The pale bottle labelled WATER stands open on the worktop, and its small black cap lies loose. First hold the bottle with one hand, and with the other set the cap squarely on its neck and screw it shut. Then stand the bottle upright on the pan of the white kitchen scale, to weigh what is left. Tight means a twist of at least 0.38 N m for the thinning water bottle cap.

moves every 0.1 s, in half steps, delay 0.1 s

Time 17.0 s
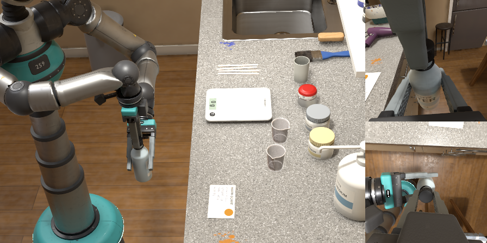C540 R455785564500600500490500401029e388732554 L454804557496544410400500505050e451787677

R500504498500516500500
R500502498498536500500
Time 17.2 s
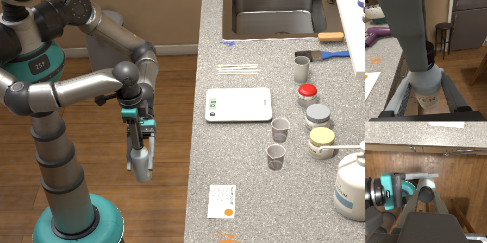C540 R455786564500600501488501401029e388732554 L454805557496544410400500505050e451787677

R500502500498568500500 L502496502
R500502500498596498500
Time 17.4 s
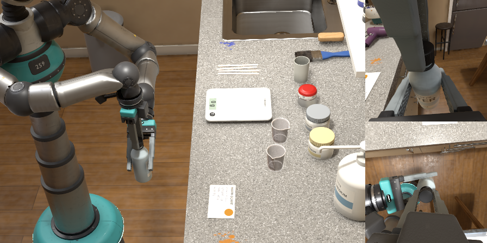C540 R455786564500600500472500404029e388732554 L454805556496544410400500505050e451787677

R498502500500610498500
R498502498500612500500
